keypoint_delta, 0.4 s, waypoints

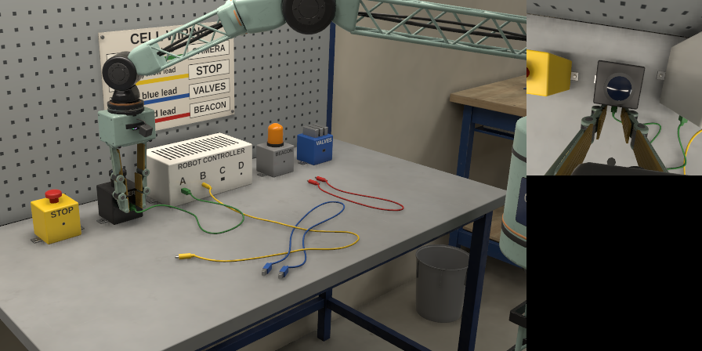R -338 644 1583, 0 100 -1, 75 0 66, 36. Base. Camera 711, 0 34 94, 100 0 0

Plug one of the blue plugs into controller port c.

R522462483503499487488502500 B500500500
